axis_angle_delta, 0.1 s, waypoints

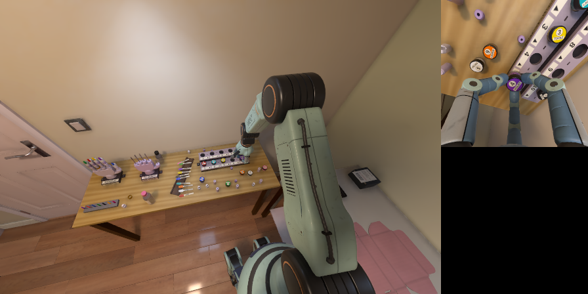R 500 -88 780, 11 -2 -99, 99 -10 11, 24, tips 0 -20 146, 18 10 146, -17 10 147. Base. Camera 46 187 1506, 61 -19 -77, -30 -95 0

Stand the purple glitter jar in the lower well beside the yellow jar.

position: 3.8 3.3 -1.9; rotation: 0.98 0.17 0.07 0.2; gripper: 1.1; thumb: 0.0 0.8 -0.4; index: -1.1 -0.7 -0.5; middle: 1.1 -0.6 -0.6
base: 0.0 0.0 0.0
